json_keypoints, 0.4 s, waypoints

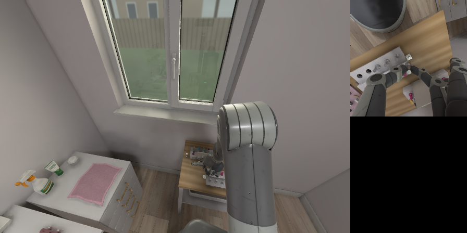R 474 115 103, 4 11 -99, 34 93 12, 7, tips 0 -16 175, 30 108 170, 0 14 178, -30 108 170. Base. Camera 21 188 892, 74 28 -62, 35 -94 0
{"arm": {"points": [468.8, 101.5, 222.0, 469.6, 102.2, 101.2, 478.6, 127.1, 104.4], "thumb": [0.0, -16.3, 175.5], "index": [30.3, 108.1, 170.2], "middle": [0.0, 13.7, 178.0], "ring": [-30.3, 108.0, 170.2]}, "base": [0.0, 0.0, 0.000]}

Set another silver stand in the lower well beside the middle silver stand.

{"arm": {"points": [466.6, -15.1, 219.0, 470.1, -6.0, 98.9, 476.9, 12.5, 102.2], "thumb": [0.0, -3.7, 170.1], "index": [30.3, 107.9, 169.4], "middle": [0.0, -6.4, 168.8], "ring": [-30.3, 107.8, 169.5]}, "base": [0.1, 0.0, 0.000]}
